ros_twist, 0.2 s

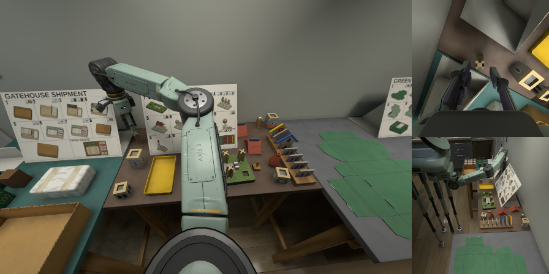R 764 288 950, -1 0 -100, -85 -52 1, 39. Base. Head -5 43. Camera 239 -7 1346, 73 -7 -68, -9 -100 0

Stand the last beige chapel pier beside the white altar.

twist: {linear: {x: 0.008, y: 0.004, z: -0.026}, angular: {x: -0.01, y: 0.00, z: 0.02}}
gripper: {position: 0.039}
cmd_vel: {linear: {x: 0.000, y: 0.000}, angular: {z: 0.00}}
head: {pan: 0.00, tilt: 0.00}
